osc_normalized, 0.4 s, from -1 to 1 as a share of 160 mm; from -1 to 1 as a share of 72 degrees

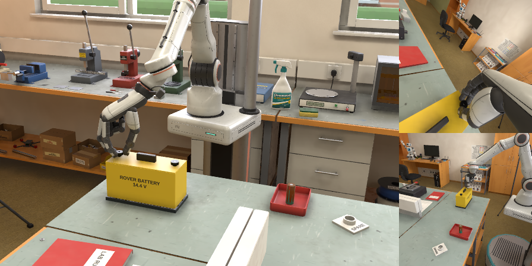R 642 34 157, 2 1 -100, 68 -74 1, 14, tips 22 50 175, 34 84 178, 9 86 177, -14 58 85, -30 58 76. Base. Camera 1650 927 686, -81 -48 -33, -52 85 2

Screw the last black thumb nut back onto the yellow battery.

[0.017, 0.002, -0.005, -0.001, 0.005, -0.582, 1.00, -0.005, -0.024, 0.013, -0.003, 0.013, 0.001, 0.003, 0.010, 0.006, -0.006, 0.013, -0.018, -0.004, 0.007, -0.019, 0.000, 0.000, 0.000]
